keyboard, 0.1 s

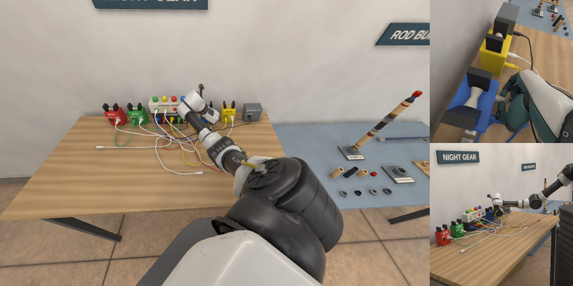R -21 591 683, -18 90 39, 97 22 -5, 2, tips 15 35 106, 18 58 108, 7 45 63, -10 43 56, -22 42 51. Base. Head -51 49. Camera 627, 1 76 65, 100 -1 0

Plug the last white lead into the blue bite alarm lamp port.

> d2 r3 s3 z10 thumb 1 -5 -1 index -1 6 -1 middle 0 -1 3 ring 0 -1 2 little 0 -1 1
